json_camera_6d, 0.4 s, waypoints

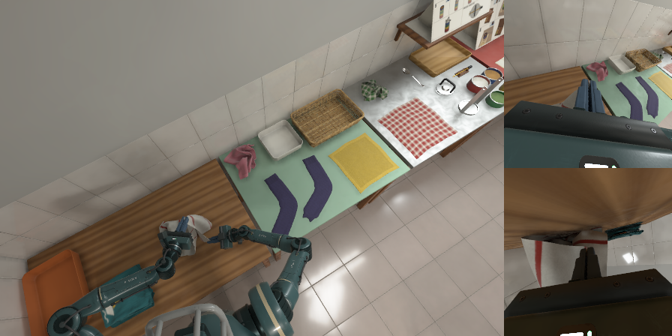R -218 377 1338, -90 29 34, 13 89 -43, 2. L -275 214 1058, 13 -65 75, 99 4 -13, 3. Base. Camera 1402, -10 -43 -90
{"right": {"position": [-0.218, 0.377, 1.338], "rotation": [0.428, 0.342, 0.837, 0.126, 0.894, -0.430], "gripper": 0.002}, "left": {"position": [-0.275, 0.214, 1.058], "rotation": [-0.054, -0.761, -0.647, 0.990, 0.043, -0.133], "gripper": 0.003}, "base": [0.000, 0.000, 0.000]}

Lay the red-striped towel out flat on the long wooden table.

{"right": {"position": [-0.213, 0.282, 1.263], "rotation": [0.568, 0.071, 0.820, 0.077, 0.987, -0.138], "gripper": 0.000}, "left": {"position": [-0.368, 0.192, 0.997], "rotation": [-0.458, -0.617, -0.640, 0.889, -0.309, -0.339], "gripper": 0.005}, "base": [0.000, 0.000, 0.000]}
